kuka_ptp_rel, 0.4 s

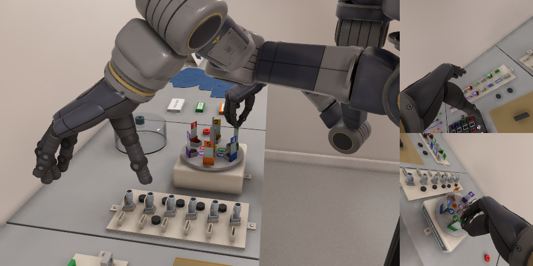R joints 107 13 -74 124 50 -96 -43, 367 -272 164, 10 5 -99, 85 52 11, 0, tips 15 39 123, 24 52 125, 6 52 125, -10 42 56, -22 42 51. L joints -22 91 67 100 -58 -102 -68, 497 343 359, 0 0 -100, -100 0 0, 96, tips 15 12 123, 21 -106 124, 4 -106 125, -13 -107 122, -28 -104 102. Torso joints 697. Base. Camera 302 710 612, 16 -88 -44, -98 -18 1

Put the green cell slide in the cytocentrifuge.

R: PTP_REL {A1 -0.06, A2 -5.79, A3 2.89, A4 -0.69, A5 -3.79, A6 -2.35, A7 -5.47}
L: PTP_REL {A1 -0.04, A2 0.12, A3 -0.16, A4 0.01, A5 -0.13, A6 -0.11, A7 0.04}
SET_torso({t1 -0.9})
